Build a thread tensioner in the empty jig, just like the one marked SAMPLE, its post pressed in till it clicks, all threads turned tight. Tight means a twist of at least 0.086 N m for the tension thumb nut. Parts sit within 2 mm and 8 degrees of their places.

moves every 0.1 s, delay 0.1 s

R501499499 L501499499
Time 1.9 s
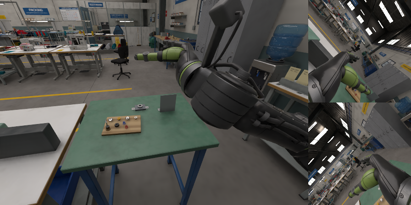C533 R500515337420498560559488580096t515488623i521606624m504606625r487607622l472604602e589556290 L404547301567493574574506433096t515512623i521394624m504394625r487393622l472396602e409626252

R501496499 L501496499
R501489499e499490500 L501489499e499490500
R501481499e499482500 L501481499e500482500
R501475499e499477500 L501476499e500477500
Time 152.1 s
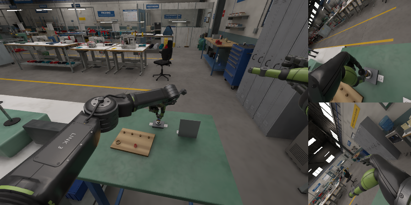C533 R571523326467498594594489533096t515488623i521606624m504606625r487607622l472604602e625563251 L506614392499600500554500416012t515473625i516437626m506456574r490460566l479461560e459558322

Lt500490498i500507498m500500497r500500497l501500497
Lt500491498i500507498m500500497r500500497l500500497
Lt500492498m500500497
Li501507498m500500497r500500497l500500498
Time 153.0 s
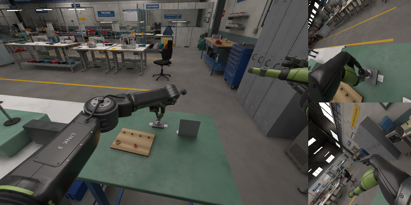C533 R571523326467498594594489533096t515488623i521606624m504606625r487607622l472604602e625563251 L506615392499600499554500416010t515472624i515437625m506456566r490460559l479460553e459558322

hold
hold
L498501499t500489498i501508498r499499500
L499503498t501483495i503514495m500500501
L499504498t501478493i503519493m500499500r500499499
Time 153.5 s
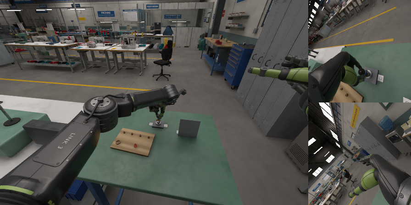C533 R571523326467498594594489533096t515488623i521606624m504606625r487607622l472604602e625563251 L506615392499600500554500416010t515472624i515437625m506456564r490459558l478459552e459558322

L499506499500501500500m500499499
L498505499500509500500l500499499
L498505498500518500500r500499499
L497504499499523500500
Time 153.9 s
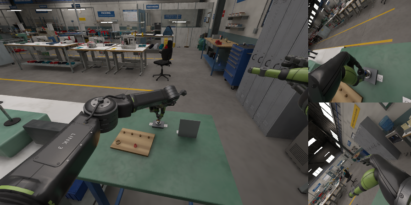C533 R571523326467498594594489533096t515488623i521606624m504606625r487607622l472604602e625563251 L506615392499600500550500413009t515470624i515438625m506455563r490458557l478459552e458558323

L497504499499523500500
L498504499499523500500
L498504499500523500500
L498504499500524499500
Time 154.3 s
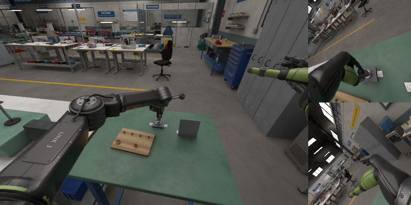C533 R571523326466498594594489533096t515488623i521606624m504606625r487607622l472604602e625564251 L506615392499600500519500402009t517470624i515438625m506455563r490457556l478458551e448558324

L498504499499524499500
L498504499499524500500t497480493m500500499
L498504499500523500500
L499504498500524500500
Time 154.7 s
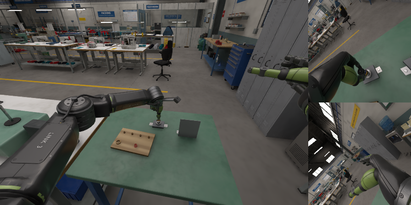C533 R571523326467498594594489533096t515488623i521606624m504606625r487607622l472604602e625564251 L506615392500600500485500401009t518470624i515438625m506455563r490457556l478458551e440558323

L499504498499524500500
L499503498499524500500
L499503498500522499500
L499503498500514499500
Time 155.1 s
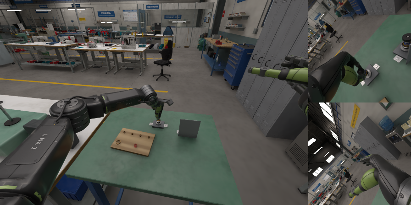C533 R571523326467498594594489533096t515488623i521606624m504606625r487607622l472604602e625564251 L507616392499600500453500412009t518470624i515438625m506455562r490457556l478458551e435560323

hold
Lt496481494i504520493
hold
hold
